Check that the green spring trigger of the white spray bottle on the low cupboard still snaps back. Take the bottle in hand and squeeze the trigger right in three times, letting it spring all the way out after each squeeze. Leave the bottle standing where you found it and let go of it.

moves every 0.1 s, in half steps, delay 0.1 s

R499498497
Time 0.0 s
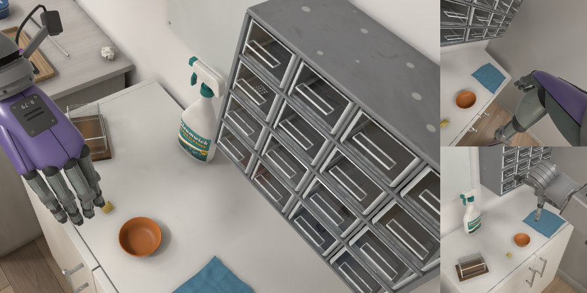C551 R469616321500600500574500433093t515490622i521603619m504605623r487605619l472601598e427571321

R503502503507498498500t500504500i500497501m500496500r500496500l500498501
R511508512516492497500t500507500i500494502m500493500r500493500l500495503
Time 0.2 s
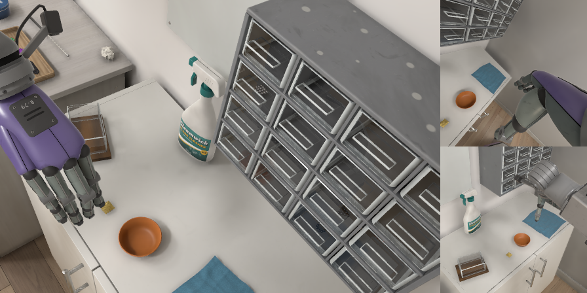C551 R469616321500600501575500433093t515491622i521603619m504604623r487605620l472601599e427571320

R518516523528486493500t500510500i500491503m500490500r500490500l500493504
R524520534537482489500t500511500i500490503m500489500r500490500l500494503
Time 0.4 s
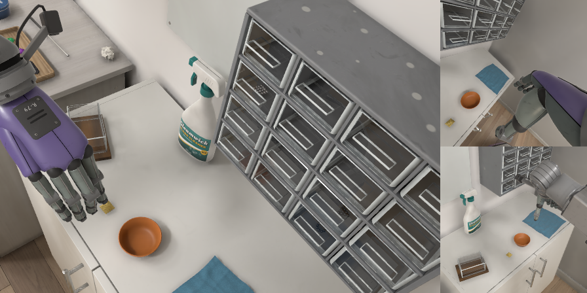C551 R471618324501600509577504437087t515497622i521598621m504599623r488599620l472597601e427572318

R529524539544478488500t500504500i500498500m500499500r500495500
R532526543546478488500t501516500i500493501m500495500r500495500l501496502
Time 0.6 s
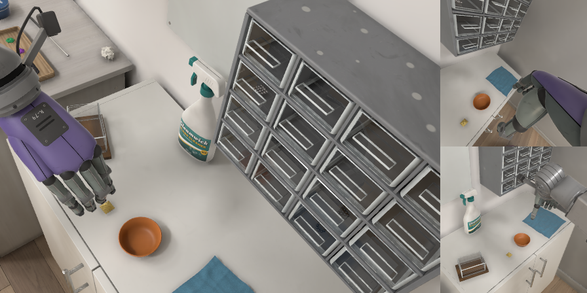C551 R474620328504597522582510443076t515502622i521593622m504593623r488593620l472594602e427574314

R532526543549478487500t500501500i500498500m500498500r500499500l501498501
R532526543549478485500t500501500i500499500m500499500r500498500l500497501
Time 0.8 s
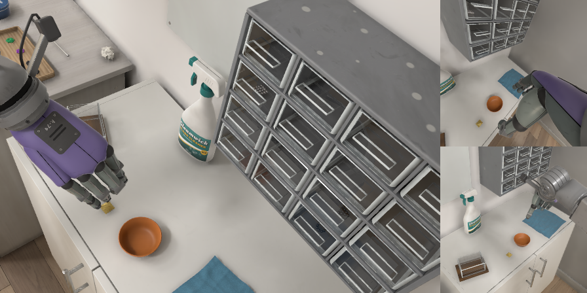C551 R477623333505593537586515451067t515509622i521590622m504592623r488592620l472592603e428577310

R529526544551480486500t500512499i500492501m500494500r500499500
R529526546551480486500t500499500i500499501m500498500
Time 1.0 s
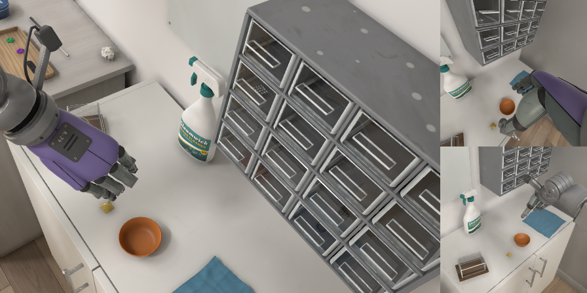C551 R480625338505585552590519460069t515508622i521590622m504592623r488591620l472591604e429582306

R529524546550484483500
R531524546551486481500
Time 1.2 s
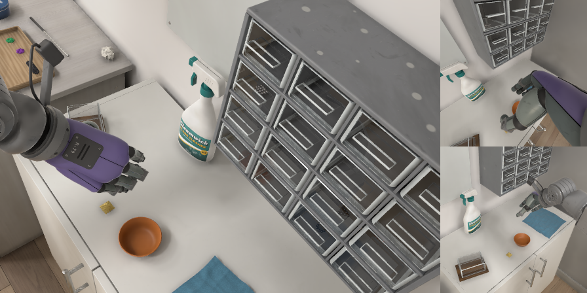C551 R483627343505575566593521469065t515509622i521588623m504589623r488591620l472590604e431587303

R530526548549490479500
R529526550548494476500
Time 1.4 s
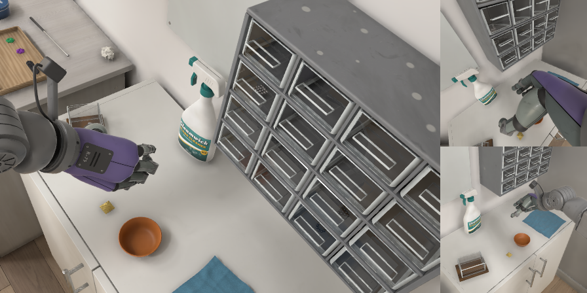C551 R486630349507563577595519476069t515506622i521590623m504590623r488591620l472590604e433595302

R528528554546502471500
R529528556541510467500
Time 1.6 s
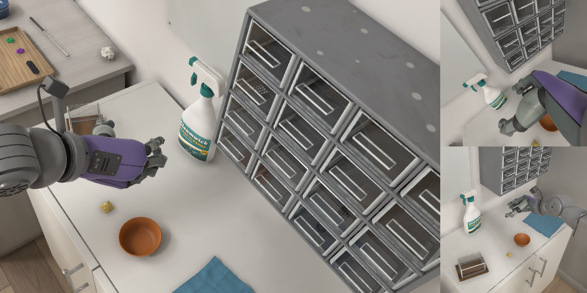C551 R488631353509554584596516479069t515506622i521590623m504590623r488591620l472590604e433599302

R525530557535518465500
R523530556532524462500
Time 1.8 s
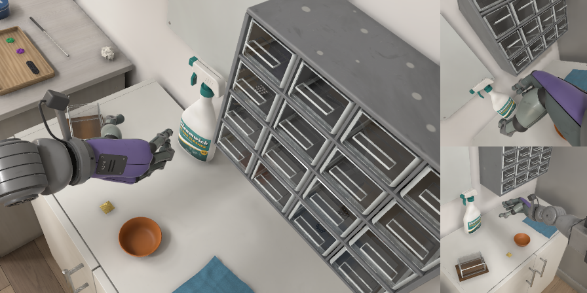C551 R492634360520538590597507476069t515506622i521590623m504590623r488591620l472590604e433612307

R519530555530526462500
R520528553530526462500
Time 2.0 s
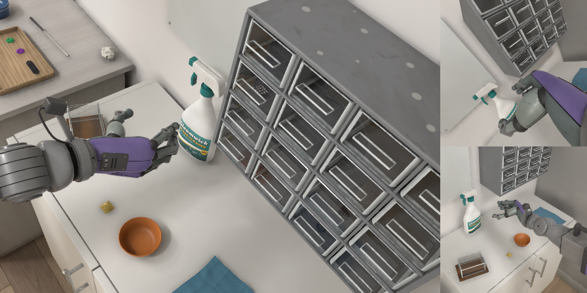C551 R494636364529529591595500470069t515506622i521590623m504590623r488591620l472590604e432616310

R517528555531528466500
R517528556531534472500
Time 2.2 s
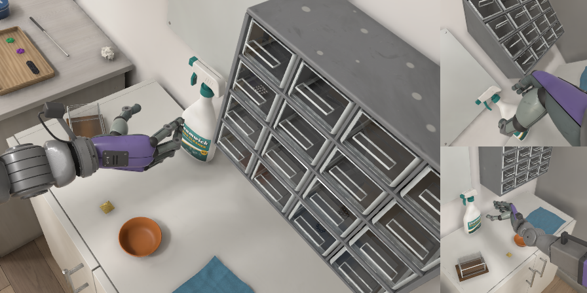C551 R496638369539516591592492461069t515506622i521590623m504590623r488591620l472590604e431626317

R516524552525538483500
R515520543520538490500
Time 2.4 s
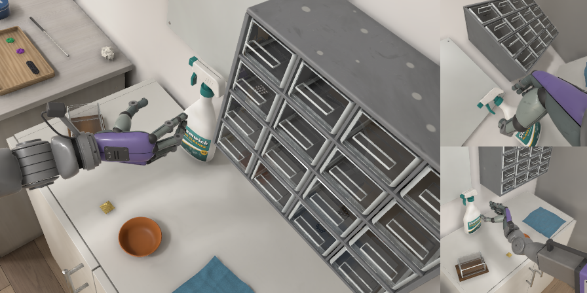C551 R498640375550503586586489450069t515506622i521590623m504590623r488591620l472590604e431635326

R510512533516532497500
R507508523511526499500
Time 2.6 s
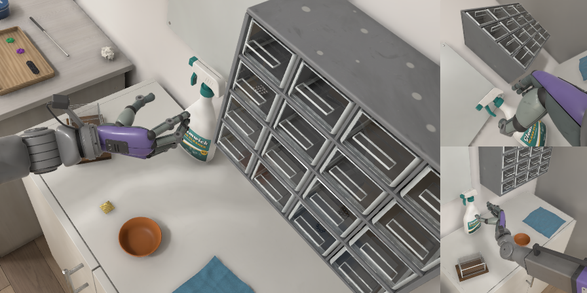C551 R500642379562496578578491438069t515506622i521590623m504590623r488591620l472590604e430642340

R504504514506516500500
hold
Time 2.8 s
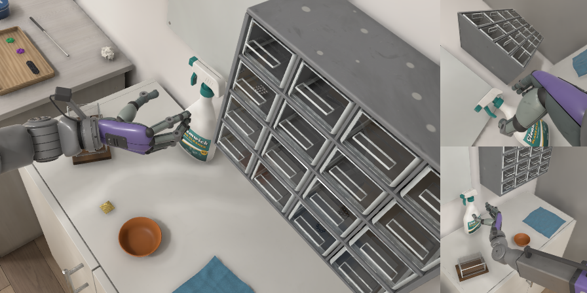C551 R500643381566494575574492433069t515506622i521590623m504590623r488591620l472590604e430642343

hold
hold
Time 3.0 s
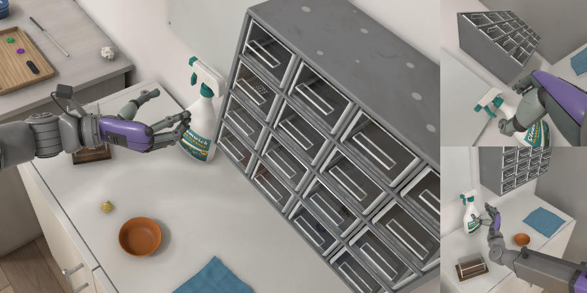C551 R500643381567494574573493432069t515506622i521590623m504590623r488591620l472590604e430643346

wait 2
R501496498
R499496496
R499496496
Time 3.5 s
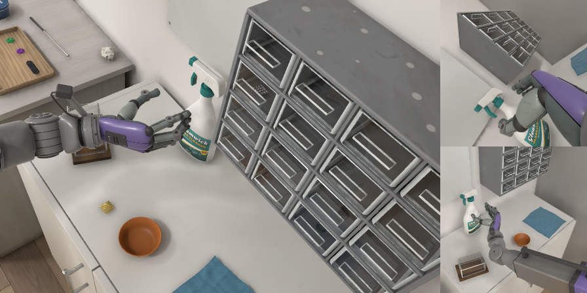C551 R500643381567494574573493432069t515506622i521590623m504590623r488591620l472590604e430643346

hold
hold
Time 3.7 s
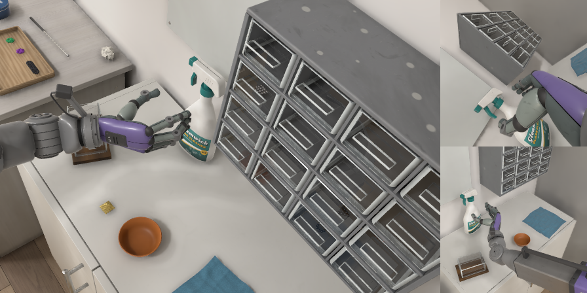C551 R500643381567494574573493432069t515506622i521590623m504590623r488591620l472590604e430642345

R510500508r500499500l500503499
R522502516t500504500i500497501m500499500l501500500
R535504527500502500500t500500499i500499500l500503499
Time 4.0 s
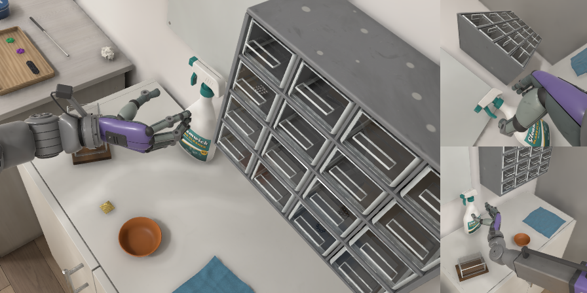C551 R501643381567494574573493432069t515506622i521590623m504590623r488591620l472591603e431643346

R542504533l500498501
R544502538t500498500i500501500
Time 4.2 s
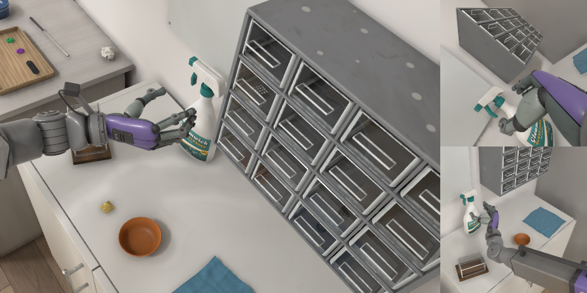C551 R504643384568494573573493432066t515508622i521588623m504589623r488590620l472592603e434643349

R542500538
R535498533
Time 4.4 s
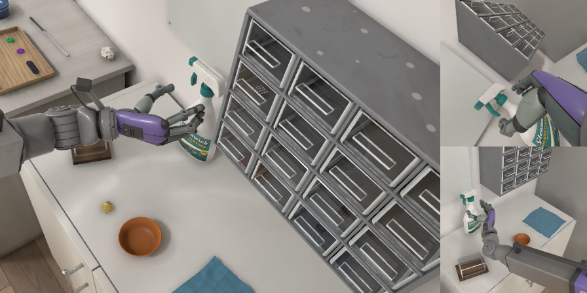C551 R508644388568494573573493432068t515506622i521588623m504589623r488590620l472591604e438644353

R528498529
R519498519
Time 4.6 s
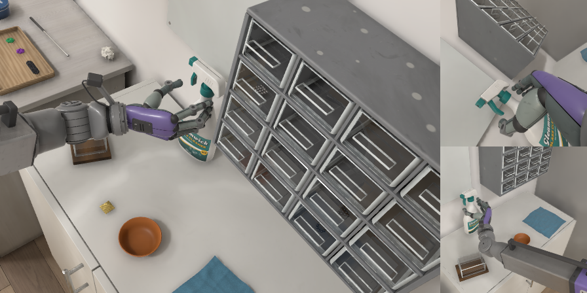C551 R512644392568494573573493432068t515506622i521589623m504589623r488590620l472590604e442644358

R513498513t500502500i500499500m500498500r500499500l500499500
R507496504t500505500i500495500m500495500r500496500l500496501
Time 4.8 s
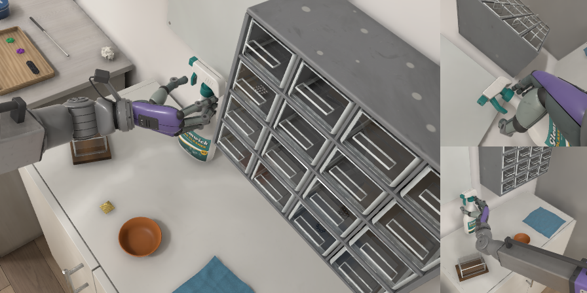C551 R514644394568494573573493432068t515506622i521589623m504589623r488590620l472590604e443644359

R504492501
R501492498t500504500i500495500m500495500r500496500l501500500
